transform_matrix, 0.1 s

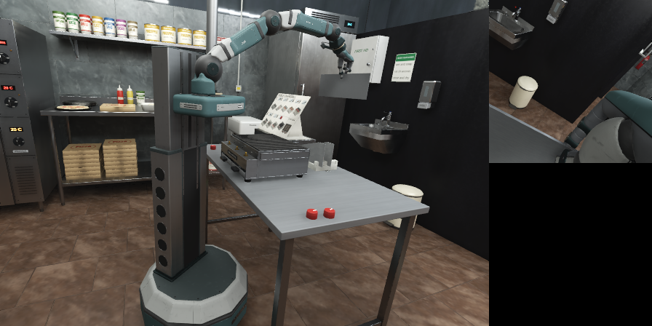R 472 641 1278, -6 15 -99, 70 71 7, 0, tips 15 42 124, 17 53 125, 6 45 62. Base. Camera 770 -910 1205, -47 83 -29, 86 50 6
matrix: -0.713 0.699 -0.056 0.472 0.686 0.712 0.152 0.641 0.146 0.070 -0.987 1.278; gripper: 0.000; thumb: 0.015 0.042 0.124; index: 0.017 0.053 0.125; middle: 0.006 0.045 0.062
base: 0.000 0.000 0.000

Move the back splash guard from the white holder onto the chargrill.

matrix: -0.712 0.699 -0.061 0.443 0.685 0.711 0.159 0.615 0.154 0.071 -0.985 1.302; gripper: 0.001; thumb: 0.018 0.068 0.111; index: 0.021 0.027 0.112
